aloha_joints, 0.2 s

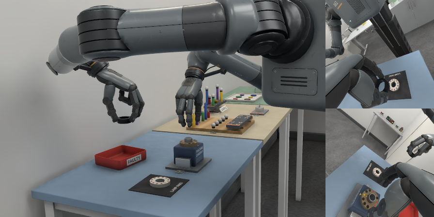R joints 29 31 -27 115 77 -93 -43, 463 -42 148, -1 2 -100, -21 98 2, 62, tips 17 8 124, 27 86 125, 6 86 125, -13 40 67. L joints 66 70 -71 80 -54 97 62, 484 228 206, -1 -2 -100, 77 64 -2, 30, tips 16 -24 123, 26 -71 125, 6 -71 124, -14 -43 56. Torso joints 727. Base. Camera -288 897 420, 67 -72 -19, -73 -68 -4
[1.151, 1.215, -1.243, 1.403, -0.949, 1.696, 1.090, 0.32, 0.016, -0.024, 0.123, 0.026, -0.071, 0.125, 0.006, -0.071, 0.124, -0.014, -0.043, 0.056, 0.513, 0.547, -0.472, 2.011, 1.349, -1.624, -0.743, 0.64, 0.017, 0.008, 0.124, 0.027, 0.086, 0.125, 0.006, 0.086, 0.125, -0.013, 0.040, 0.067, 0.727, 0.000, 0.000, 0.000]

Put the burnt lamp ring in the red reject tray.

[1.164, 1.223, -1.249, 1.366, -0.977, 1.767, 0.995, 0.17, 0.021, -0.053, 0.113, 0.025, -0.055, 0.120, 0.006, -0.058, 0.120, -0.013, -0.043, 0.056, 0.531, 0.516, -0.525, 1.963, 1.328, -1.598, -0.799, 0.65, 0.017, 0.007, 0.124, 0.027, 0.086, 0.125, 0.006, 0.086, 0.125, -0.013, 0.040, 0.066, 0.727, 0.000, 0.000, 0.000]
